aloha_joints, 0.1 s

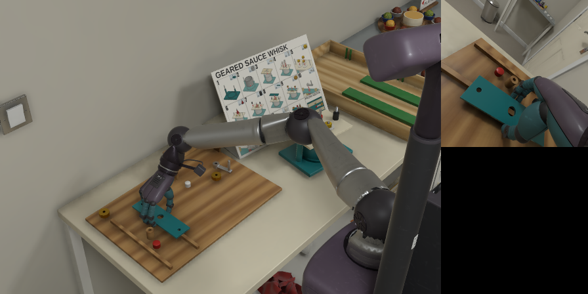R joints 22 88 73 59 -43 59 -72, 644 177 31, 0 1 -100, -5 100 1, 50, tips 15 13 124, 23 78 125, 6 78 125, -10 40 65, -21 39 59. Torso joints 719. Base. Camera -365 906 1248, 57 -55 -62, -70 -71 -1
[0.390, 1.542, 1.267, 1.030, -0.750, 1.033, -1.260, 0.52, 0.015, 0.013, 0.124, 0.023, 0.078, 0.125, 0.006, 0.078, 0.125, -0.010, 0.040, 0.065, -0.021, 0.039, 0.059, 0.719, 0.000, 0.000, 0.000]

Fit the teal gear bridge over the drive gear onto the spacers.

[0.390, 1.542, 1.267, 1.030, -0.750, 1.034, -1.260, 0.36, 0.016, 0.030, 0.122, 0.023, 0.070, 0.124, 0.006, 0.070, 0.123, -0.010, 0.040, 0.062, -0.020, 0.039, 0.056, 0.719, 0.000, 0.000, 0.000]
